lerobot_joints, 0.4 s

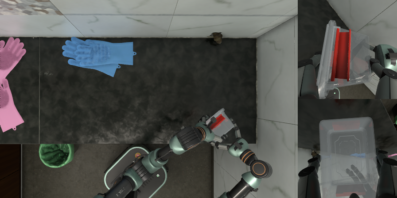R joints 53 -11 50 40 -90 -162, 668 45 172, 6 74 -67, -100 8 1, 126, tips 0 -74 146, 12 73 147, -12 74 146. L joints 35 -10 97 16 -96 103, 660 87 224, 54 -43 -73, -8 -89 46, 83, tips 0 53 145, 12 -46 146, -12 -48 147. Torso joints 759. Camera 524 397 1198, 1 -1 -100, 71 -71 1
{"right_j1.pos": 53.4, "right_j2.pos": -11.5, "right_j3.pos": 49.8, "right_j4.pos": 39.6, "right_j5.pos": -90.3, "right_j6.pos": -161.6, "right_grip.pos": 100, "right_thumb_x.pos": 0.0, "right_thumb_y.pos": -74.0, "right_thumb_z.pos": 145.7, "right_index_x.pos": 11.5, "right_index_y.pos": 72.7, "right_index_z.pos": 146.8, "right_middle_x.pos": -11.5, "right_middle_y.pos": 74.4, "right_middle_z.pos": 146.2, "left_j1.pos": 35.0, "left_j2.pos": -9.5, "left_j3.pos": 97.2, "left_j4.pos": 15.7, "left_j5.pos": -95.6, "left_j6.pos": 103.4, "left_grip.pos": 66, "left_thumb_x.pos": 0.0, "left_thumb_y.pos": 53.1, "left_thumb_z.pos": 145.2, "left_index_x.pos": 11.5, "left_index_y.pos": -46.4, "left_index_z.pos": 146.5, "left_middle_x.pos": -11.5, "left_middle_y.pos": -48.2, "left_middle_z.pos": 146.6, "t1.pos": 759.0}

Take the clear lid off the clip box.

{"right_j1.pos": 53.4, "right_j2.pos": -11.5, "right_j3.pos": 49.8, "right_j4.pos": 39.5, "right_j5.pos": -90.3, "right_j6.pos": -161.5, "right_grip.pos": 87, "right_thumb_x.pos": 0.0, "right_thumb_y.pos": -57.8, "right_thumb_z.pos": 145.9, "right_index_x.pos": 11.5, "right_index_y.pos": 67.2, "right_index_z.pos": 146.9, "right_middle_x.pos": -11.5, "right_middle_y.pos": 73.8, "right_middle_z.pos": 146.7, "left_j1.pos": 35.0, "left_j2.pos": -9.5, "left_j3.pos": 97.3, "left_j4.pos": 15.8, "left_j5.pos": -95.7, "left_j6.pos": 103.5, "left_grip.pos": 54, "left_thumb_x.pos": 0.0, "left_thumb_y.pos": 30.9, "left_thumb_z.pos": 144.8, "left_index_x.pos": 11.5, "left_index_y.pos": -25.6, "left_index_z.pos": 143.7, "left_middle_x.pos": -11.5, "left_middle_y.pos": -25.8, "left_middle_z.pos": 144.5, "t1.pos": 759.1}
